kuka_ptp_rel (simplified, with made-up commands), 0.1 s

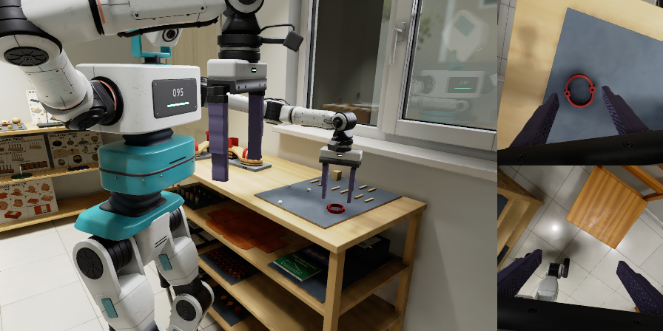R joints 128 49 -109 93 -65 99 -138, 459 -277 320, 0 0 -100, 0 -100 0, 128. L joints 69 43 -69 73 -106 92 -66, 551 321 58, 0 0 -100, -100 5 0, 74. Torso joints 370. Base. Camera 687 -775 472, -37 89 -28, 92 39 1

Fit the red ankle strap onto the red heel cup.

L: PTP_REL {A1 -0.16, A2 -0.07, A3 -0.08, A4 -0.16, A5 -0.07, A6 -0.25, A7 -0.06}
